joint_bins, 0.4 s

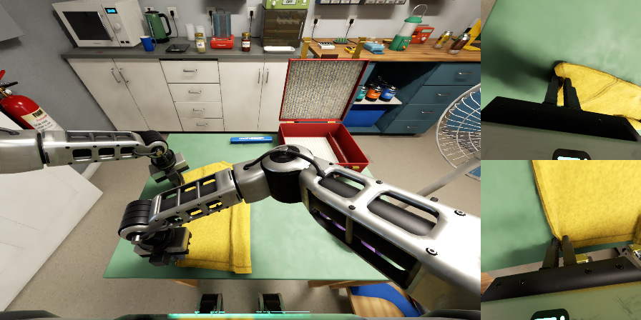R joints 66 -24 -109 76 -102 79 101, 214 172 14, -10 -7 -99, 5 -100 7, 9. L joints 79 45 -111 92 -101 57 81, 459 230 14, 7 -4 -100, 50 -86 7, 11. Torso joints 454. Base. Head 0 49. Camera 118 0 525, 66 0 -75, 0 -100 0

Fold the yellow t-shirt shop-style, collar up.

128 128 128 127 128 128 128 5 128 128 128 128 127 127 128 7 128 128 128 128 128 128
